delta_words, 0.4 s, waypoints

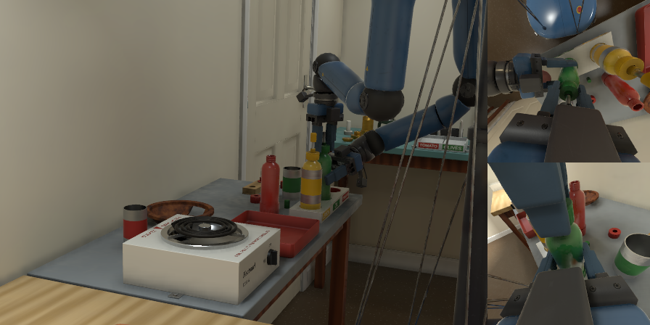R 229 431 1871, -74 35 -57, -61 -1 79, 51. L 231 344 1873, 0 100 0, -84 0 -54, 35. Base. Camera 521, 0 21 98, 100 -2 0

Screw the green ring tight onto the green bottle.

R right 0 tipaway 0 close 10 L down 1 tipaway 0 open 11 B500500500
